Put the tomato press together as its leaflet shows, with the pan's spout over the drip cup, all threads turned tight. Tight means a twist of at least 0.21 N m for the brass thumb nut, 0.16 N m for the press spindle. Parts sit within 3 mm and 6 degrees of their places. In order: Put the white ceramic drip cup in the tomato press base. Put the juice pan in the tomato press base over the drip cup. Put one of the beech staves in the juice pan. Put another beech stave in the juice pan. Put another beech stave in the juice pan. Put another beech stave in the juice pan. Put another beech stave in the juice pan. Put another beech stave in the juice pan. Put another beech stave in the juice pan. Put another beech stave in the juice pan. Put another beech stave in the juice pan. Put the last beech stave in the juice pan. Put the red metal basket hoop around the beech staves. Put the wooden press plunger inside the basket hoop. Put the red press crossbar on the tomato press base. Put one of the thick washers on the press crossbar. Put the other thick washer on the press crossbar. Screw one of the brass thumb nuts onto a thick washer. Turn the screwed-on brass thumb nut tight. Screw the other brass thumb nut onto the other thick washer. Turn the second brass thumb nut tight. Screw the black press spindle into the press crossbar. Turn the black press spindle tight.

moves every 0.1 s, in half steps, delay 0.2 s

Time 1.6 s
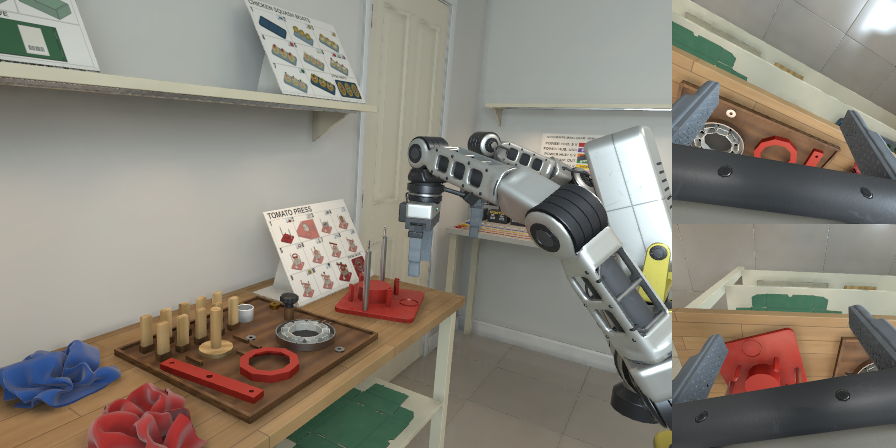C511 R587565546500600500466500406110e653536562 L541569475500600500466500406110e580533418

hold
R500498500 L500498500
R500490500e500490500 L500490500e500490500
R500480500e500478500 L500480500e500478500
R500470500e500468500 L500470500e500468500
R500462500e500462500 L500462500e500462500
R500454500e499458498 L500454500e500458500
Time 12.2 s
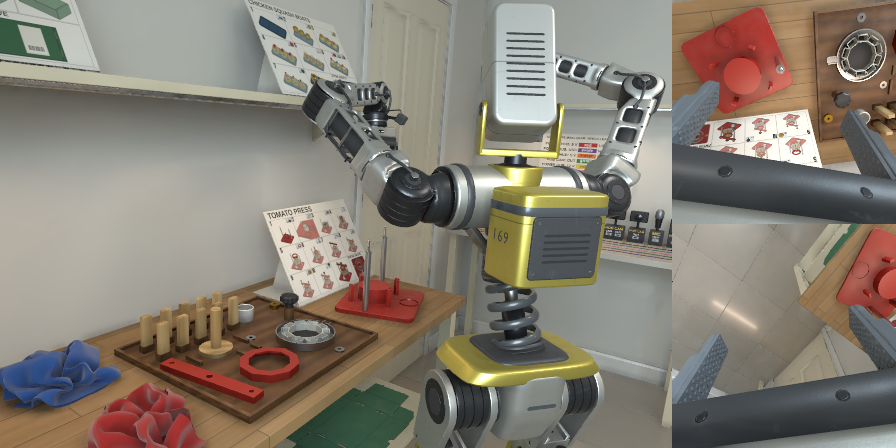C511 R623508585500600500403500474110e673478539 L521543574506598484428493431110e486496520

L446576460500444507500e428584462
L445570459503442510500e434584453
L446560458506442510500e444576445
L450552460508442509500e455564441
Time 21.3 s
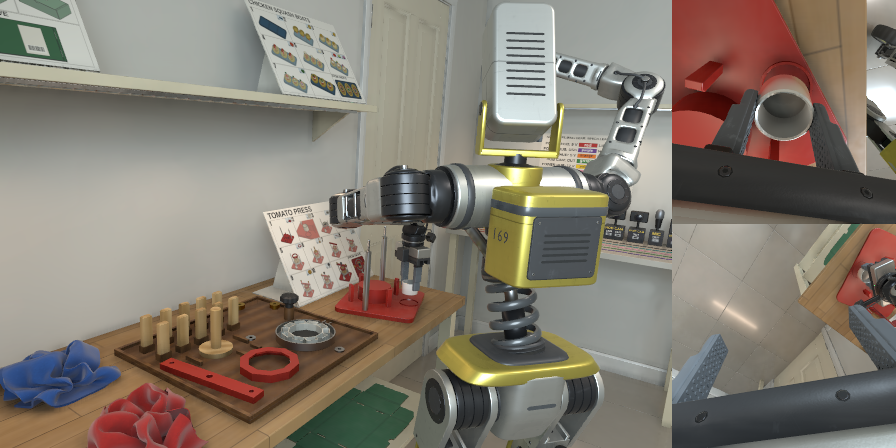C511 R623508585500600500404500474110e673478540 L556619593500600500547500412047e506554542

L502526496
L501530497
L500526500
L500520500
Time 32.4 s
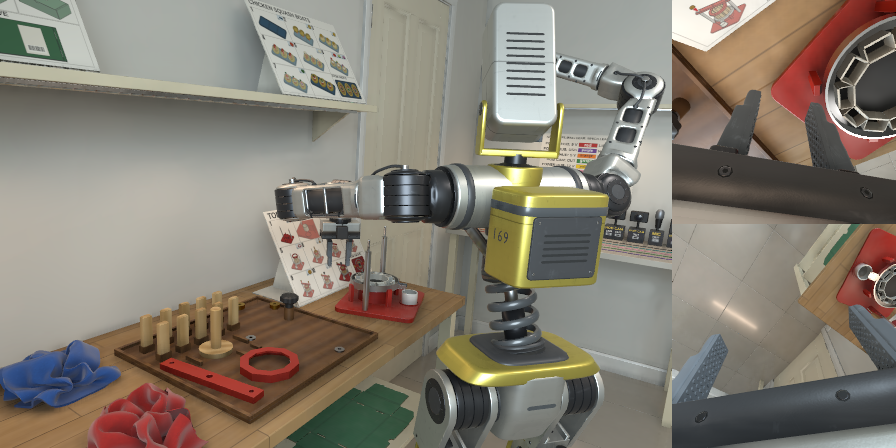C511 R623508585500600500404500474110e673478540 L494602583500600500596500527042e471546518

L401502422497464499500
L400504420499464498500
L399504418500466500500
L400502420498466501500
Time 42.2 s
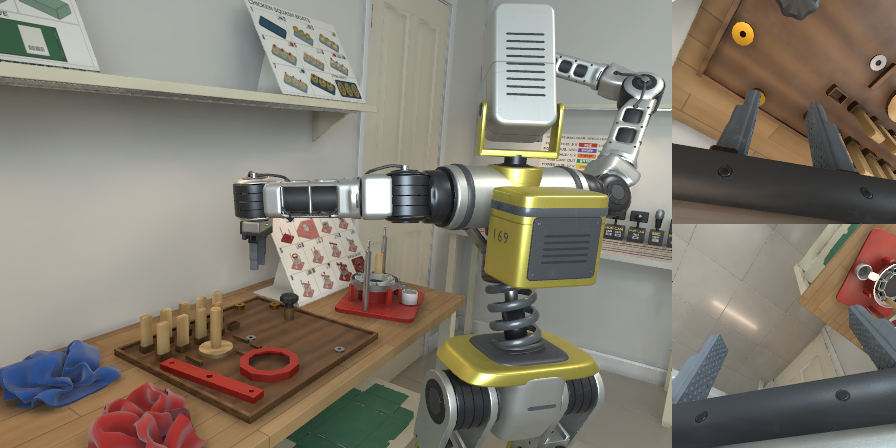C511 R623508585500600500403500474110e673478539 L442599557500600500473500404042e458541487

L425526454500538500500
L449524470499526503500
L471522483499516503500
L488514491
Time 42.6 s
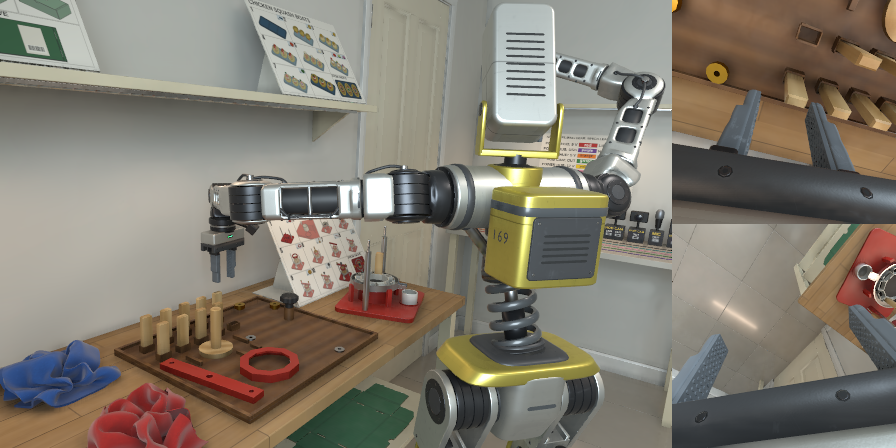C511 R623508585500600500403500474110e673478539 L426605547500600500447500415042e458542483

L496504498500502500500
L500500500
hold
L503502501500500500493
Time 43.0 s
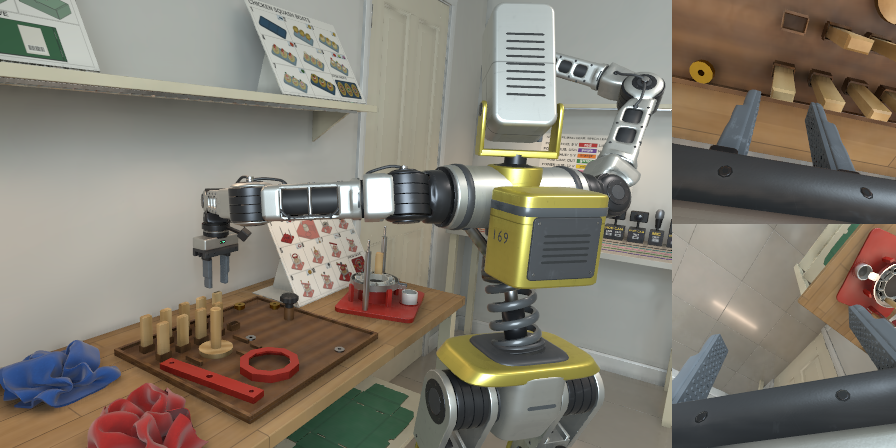C511 R623508585500600500403500474110e673478539 L424606546500600500444500417042e458542483

L503512501500496500500
L503524501500494500500e500500504
L503532501
L501532502500498500500
L500530500
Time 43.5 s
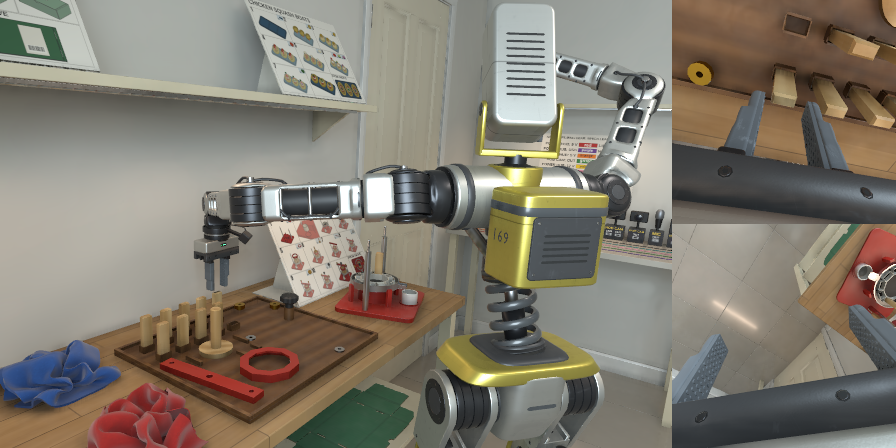C511 R623508585500600500404500474110e673478540 L425611546500600500446500416035e458542484

L500522500
L502512499
L500504500
L500502500
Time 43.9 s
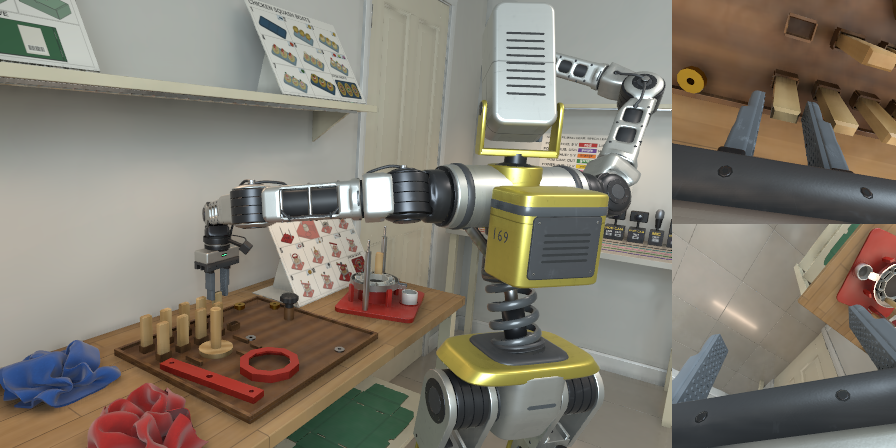C511 R623508585500600500404500474110e673478540 L425616546500600500447500415035e458544485

hold
hold
L500498500500500500477
hold
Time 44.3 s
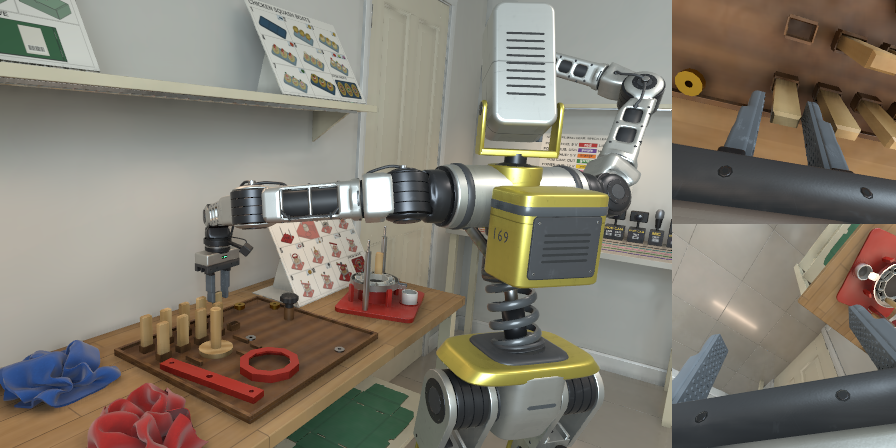C511 R623508585500600500403500474110e673478540 L425616546500600500447500415035e458544485

hold
hold
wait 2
L500478500
L501454502
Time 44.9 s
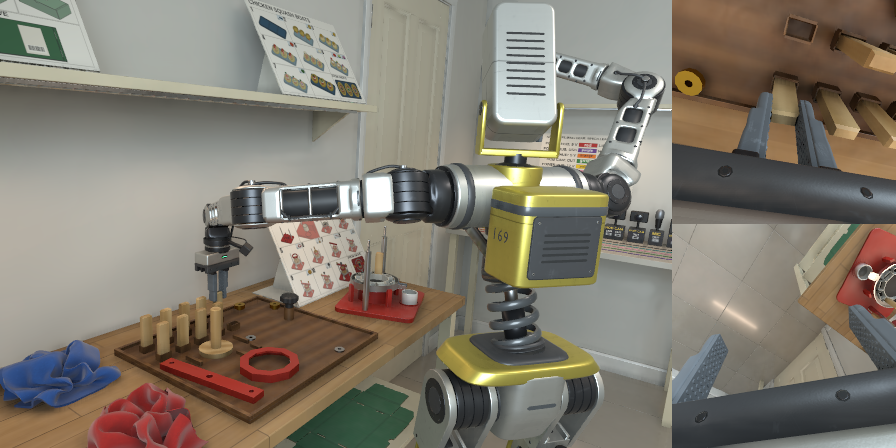C511 R623508585500600500403500474110e673478540 L425616546500600500447500416022e458544485

L506434506500502500500
L515422514500506500500
L536422532500516500500
L554432551500524500500
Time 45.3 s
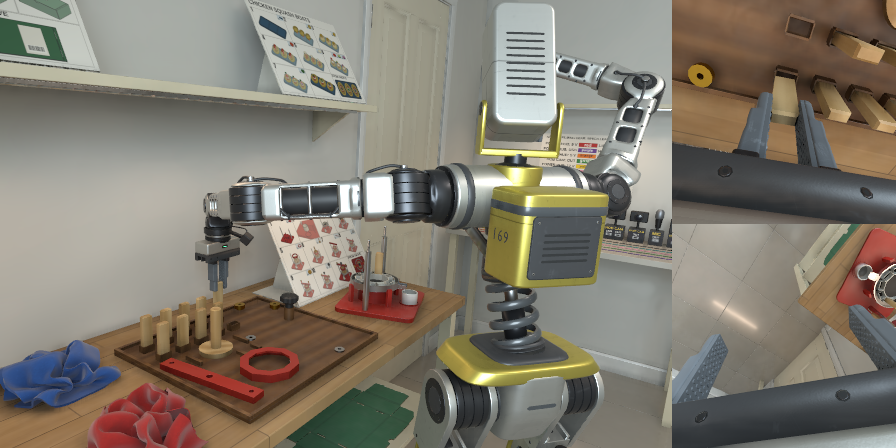C511 R623508585500600500403500474110e673478540 L427603548500600500445500417022e458540483

L577446566499534498500
L594460572499540498500
L607474566500542500500
L615486559500544500500e511496545
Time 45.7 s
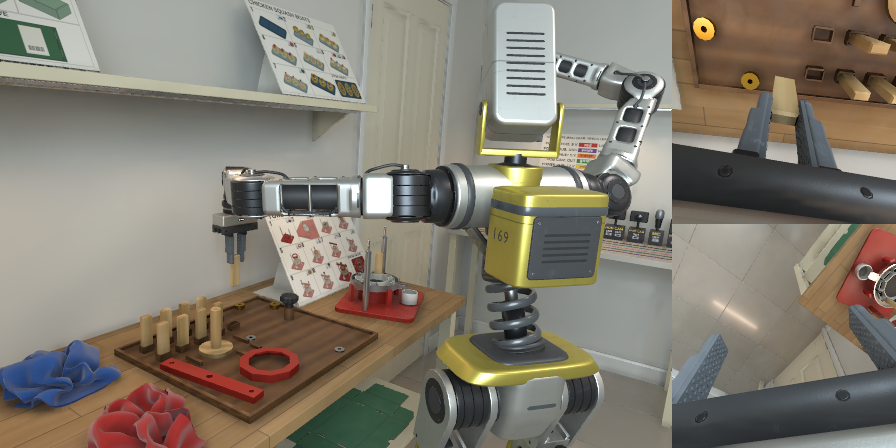C511 R623508585500600500403500474110e673478540 L443590561500600500426500433022e459538491

L620496552500544500500e512498544
L623500545500544500500e516502549
L624504540499544498500e518502550
L624506540499544498500
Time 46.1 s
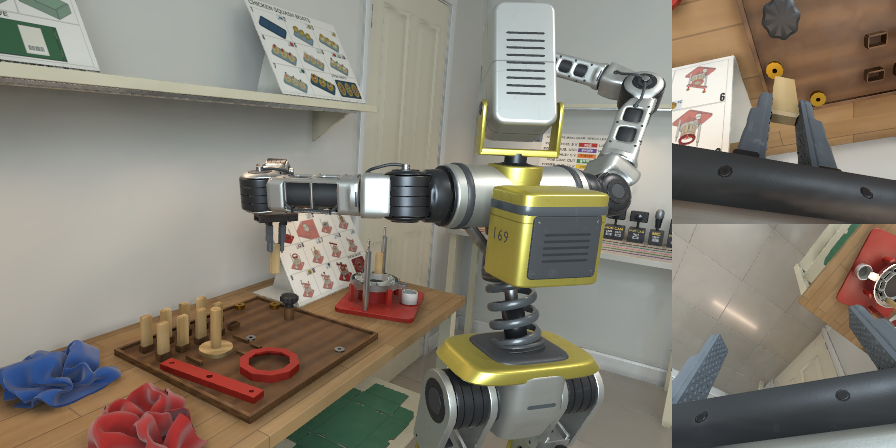C511 R623508585500600500403500474110e673478540 L469588572499600500408499461022e462538501

L624510540499544498500
L625510537502544499500
L625510537502544499500
L624510535500544500500
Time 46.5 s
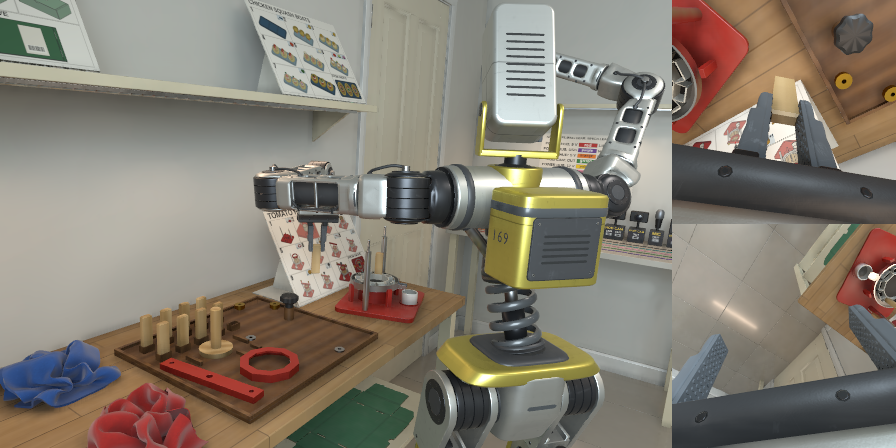C511 R623508585500600500403500474110e673479539 L494590580500600499401500490022e469539515

L611510533500540500500
L594512528500534500500
L567518518501522497500
L539520511501512497500
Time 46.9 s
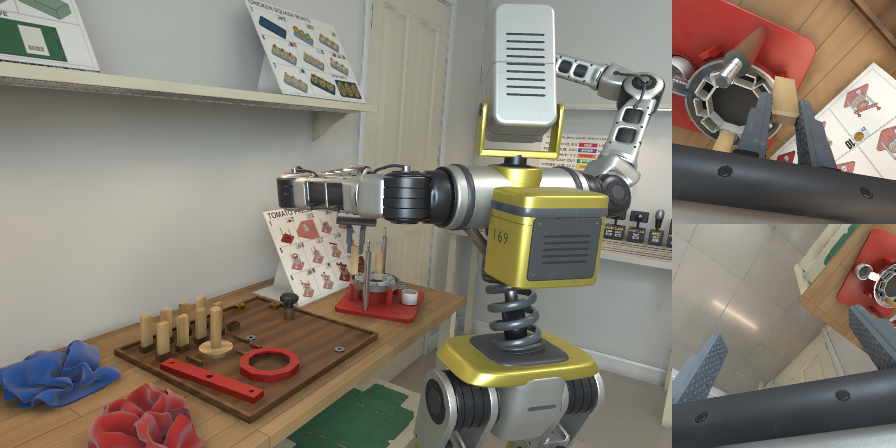C511 R623508585500600500403500474110e673479539 L519592587499600499402499522022e480541529

L515512505500506500500
L503504501
L500500500
hold
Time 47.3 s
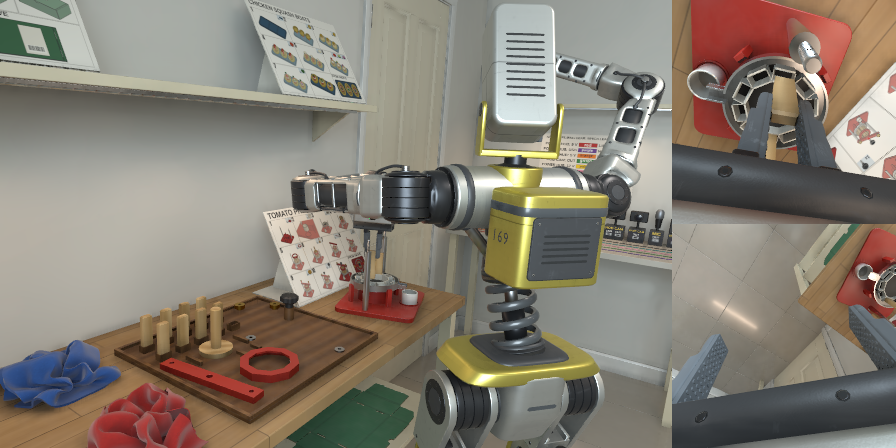C511 R623508585500600500404500474110e673479539 L527595589500600499405500530022e484542532

L500502500
L500510500500502500500
L500520500498506501500
L500524500
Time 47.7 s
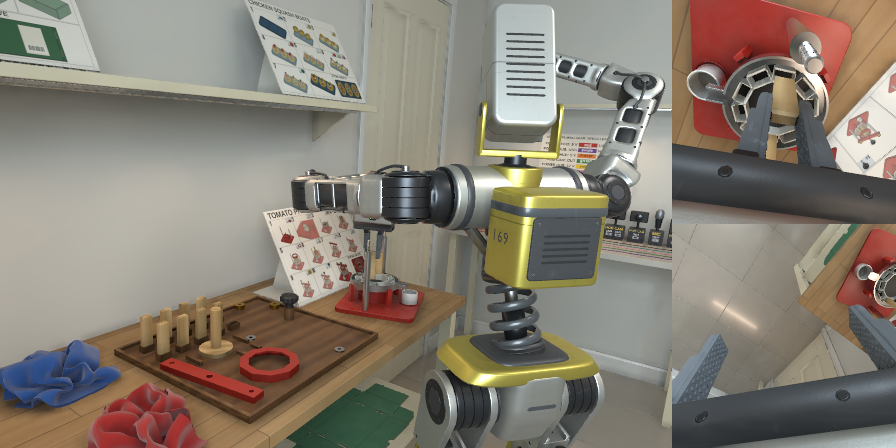C511 R623508585500600500404500474110e673479539 L527597589500600499405500531022e484543532

L500524500
L499524498
L500522500
hold
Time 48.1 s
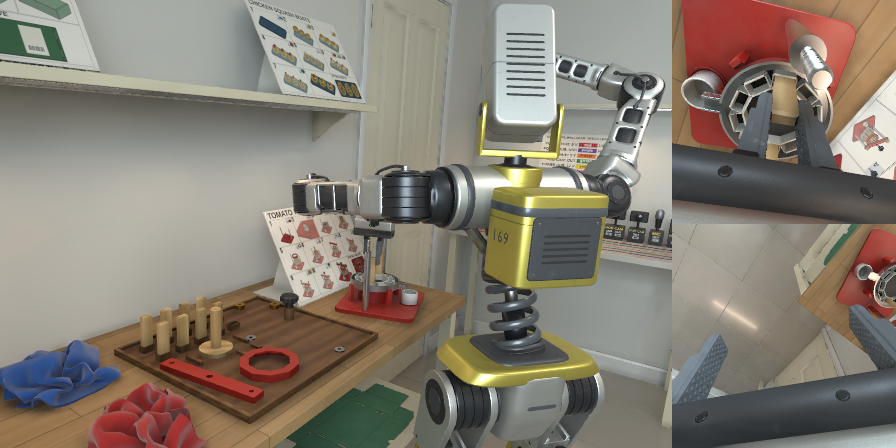C511 R623508585500600500403500474110e673479539 L527602589499600499405500533022e484545532

L500504500
hold
hold
L500500500
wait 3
L500500500500500500510
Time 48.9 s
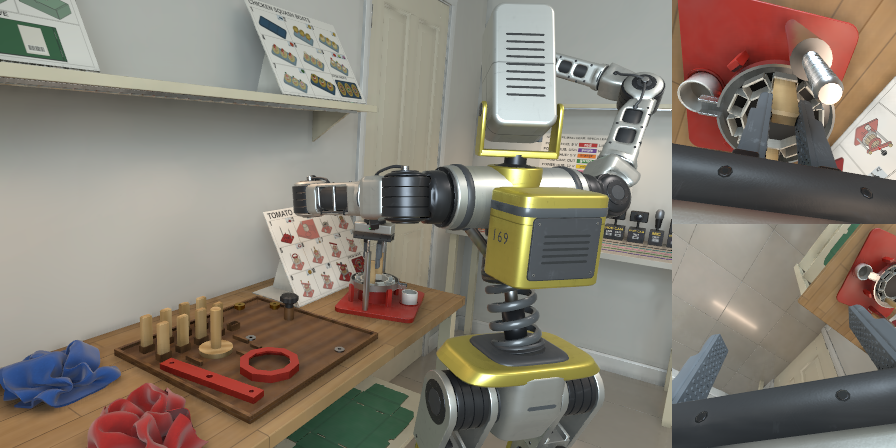C511 R623508585500600500403500474110e673479539 L527603589499600499405500533022e484546532

L500500500500500500509
hold
hold
hold
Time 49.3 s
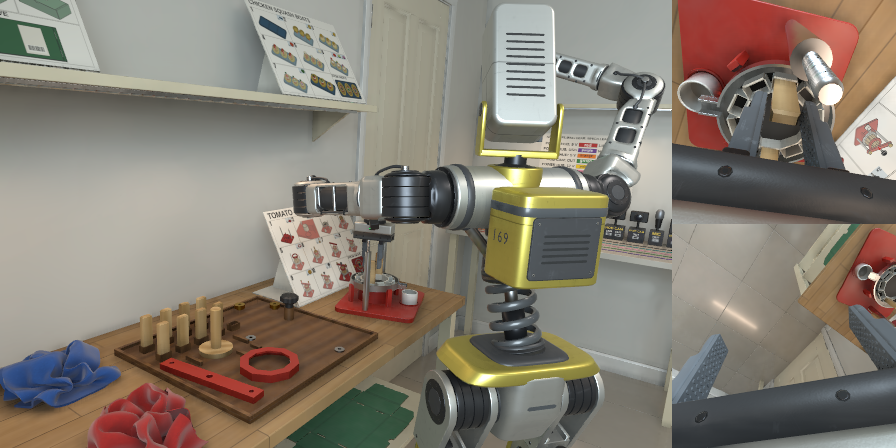C511 R623508585500600500403500474110e673479539 L527603589499600499405500533031e484546532

hold
L500494500
L500476500
L496456500
L489436497499496498500
L472430491499490498511
L445436486500482500500
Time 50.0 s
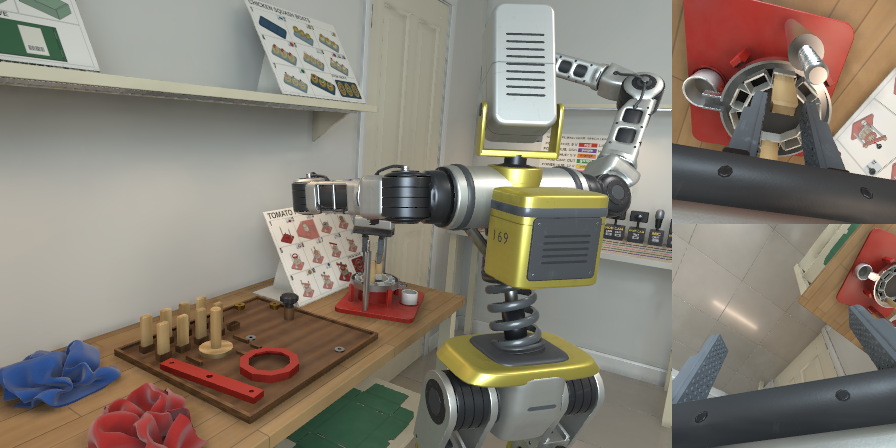C511 R623508585500600500403500474110e673479539 L526594588500600498405500531031e483541531

L419452479500474500500
L400470469500468500500
L389488459500464500500
L390502449500462500500
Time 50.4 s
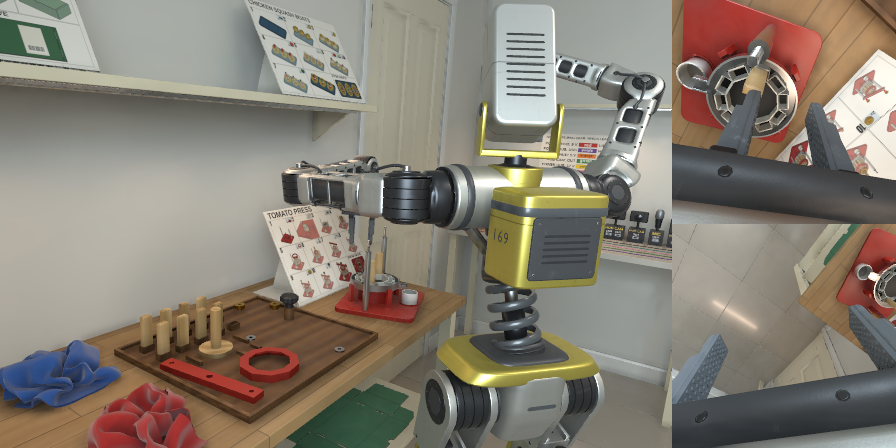C511 R623508585500600500404500474110e673479539 L512583585500600499401500517042e474537522

L396512439500460500500
L399520433500460500500
L402524431500460500500
L405528427498460501500
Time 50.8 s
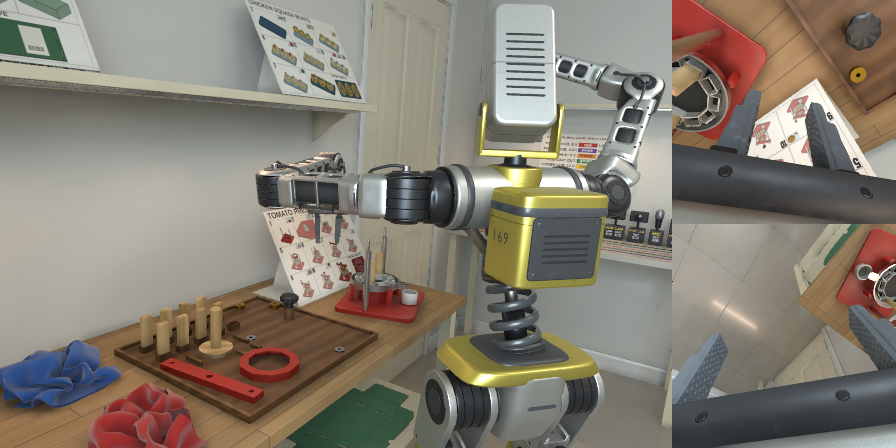C511 R623508585500600500403500474110e673479540 L486585571501600500401501483042e463538504

L408530425498462501500
L408532425500462500500
L409532426501462502500
L408532425501462502500
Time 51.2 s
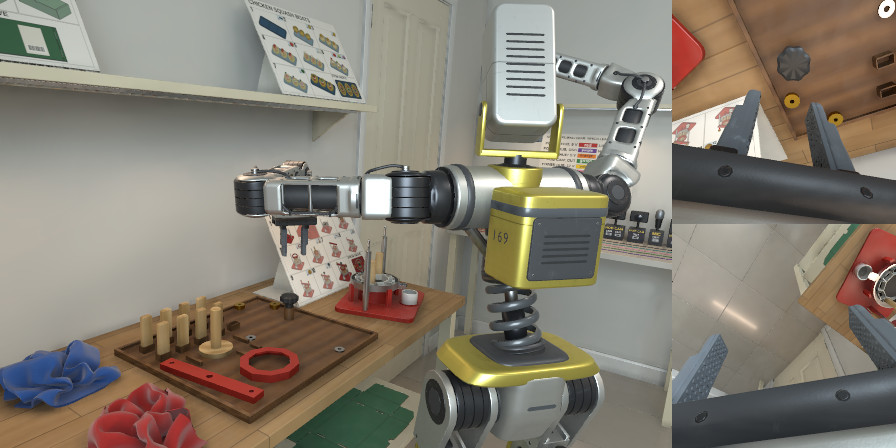C511 R623508585500600500403500474110e673479540 L465591555501600499411501455042e458539484

L410532424500462500500
L410532424500462500500
L413532429500462500500
L423530439500468500500
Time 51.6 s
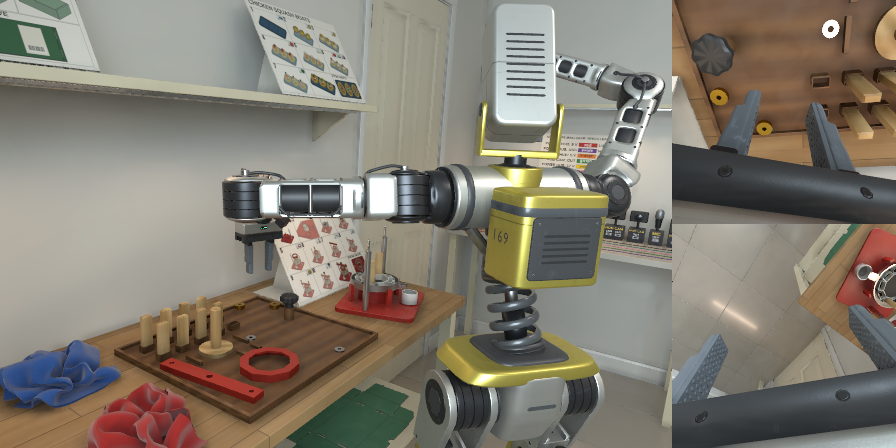C511 R623508585500600500403500474110e673479540 L444598539501600500428500431042e457537468

L441530452498476501500
L463528469498484501500
L480520482501490502500
L493510492
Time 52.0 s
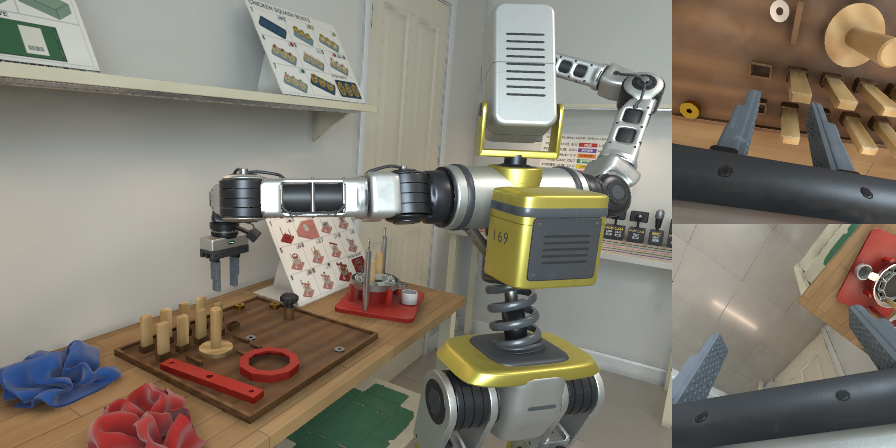C511 R623508585500600500403500474110e673479539 L431604528501600500442500418042e458537463

hold
hold
L501512502498498501493
L501526502498494501500
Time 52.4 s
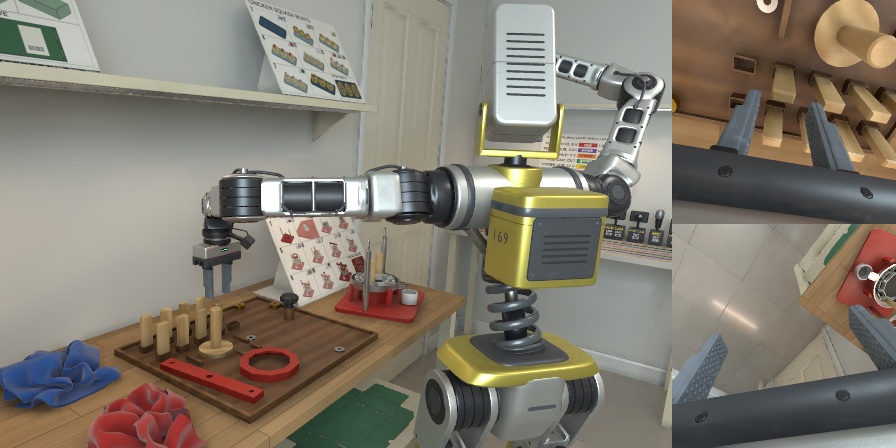C511 R623508585500600500403500474110e673479539 L430606527500600500444500417042e458536462

L500534500499494498500
L500532500500496500500
L500528500500498500500
L500520500
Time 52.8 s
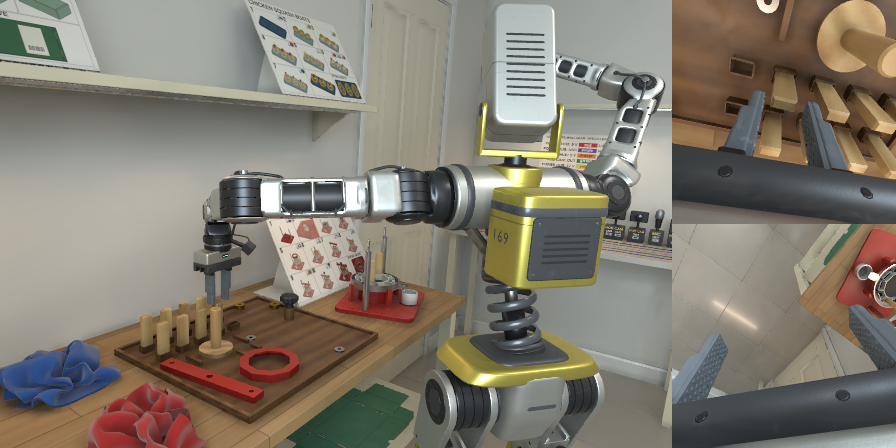C511 R623508585500600500403500474110e673479539 L430612527500600499447500415035e458538464

L500512500
L501506502
hold
hold
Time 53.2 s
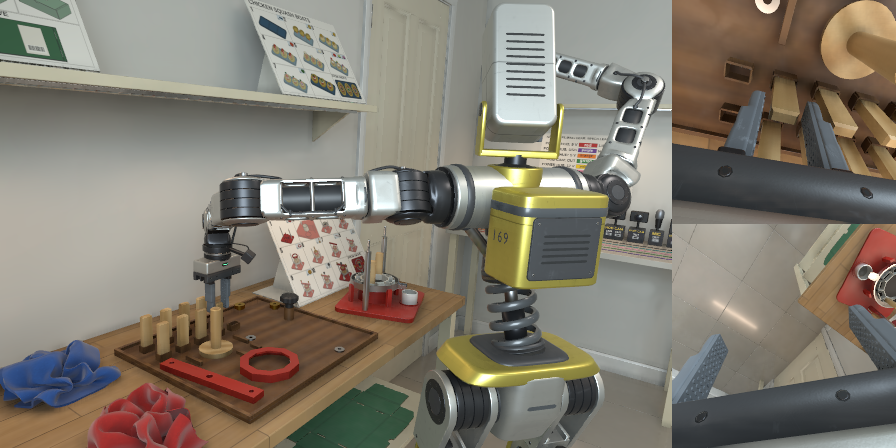C511 R623508585500600500404500474110e673479539 L430616527500600499448500415035e458538465

L499500498500500500477
hold
hold
hold
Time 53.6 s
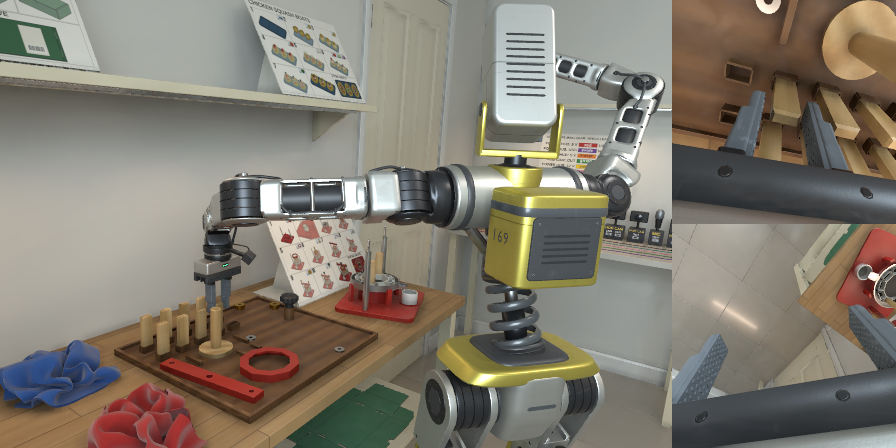C511 R623508585500600500404500474110e673479539 L430616527500600500448500415022e458538465

hold
hold
L500478500
L501452502
L507432508500498500500
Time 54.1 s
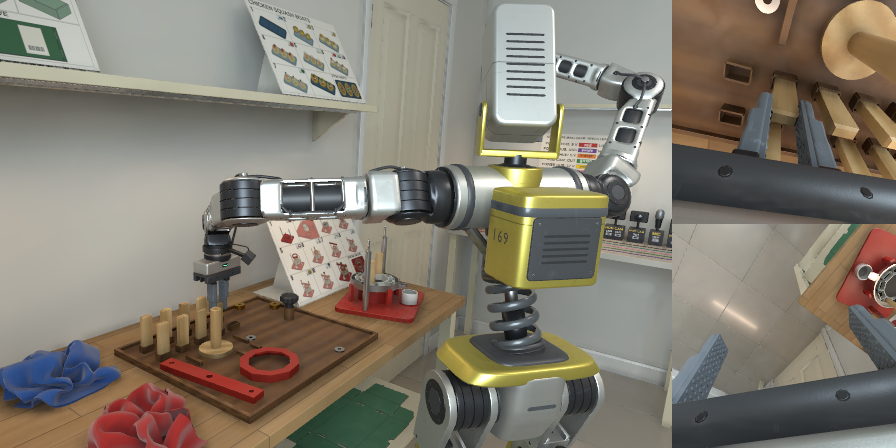C511 R623508585500600500404500474110e673479539 L430613527500600500448500415022e458538464

L519420516500496500500
L538422533500494500500
L559430551500490500500
L579446569500486500500
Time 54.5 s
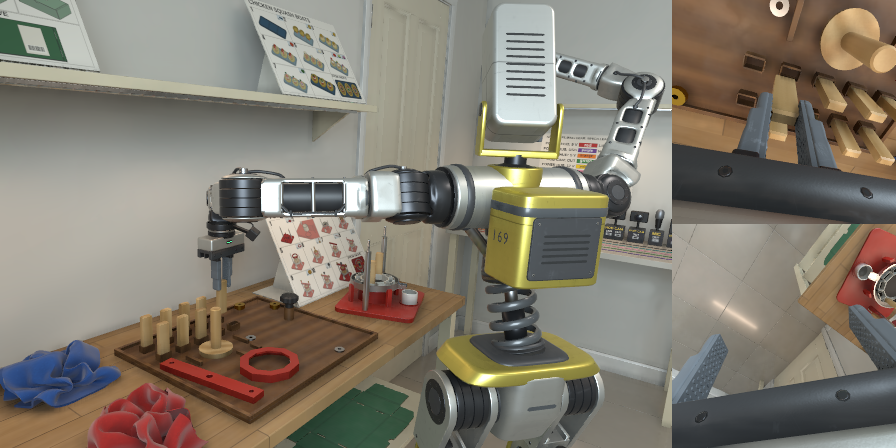C511 R623508585500600500403500474110e673479539 L434598531500600500450500413022e458536463

L592462580499482498500e492502561
L600478585499482498500e494500576
L601488586500482500500
L601496586500482500500
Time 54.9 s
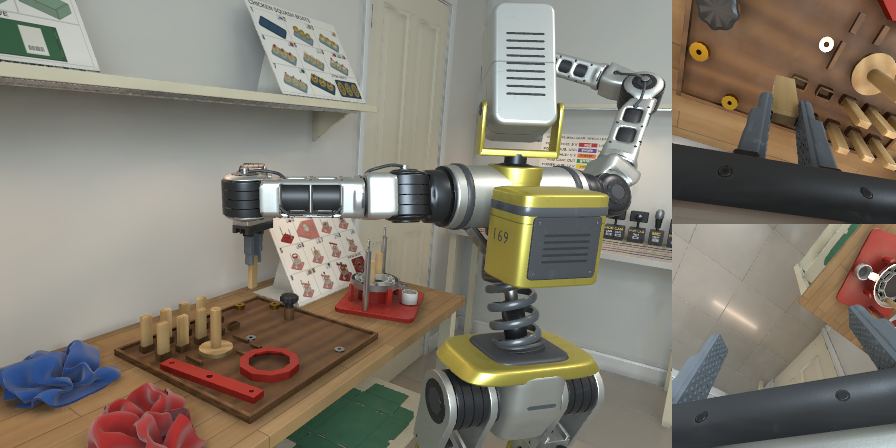C511 R623508585500600500403500474110e673478540 L454589547500600499461499408022e457537476

L601500586502482499500
L601506586502482499500
L601508586502480499500
L601510586500480500500
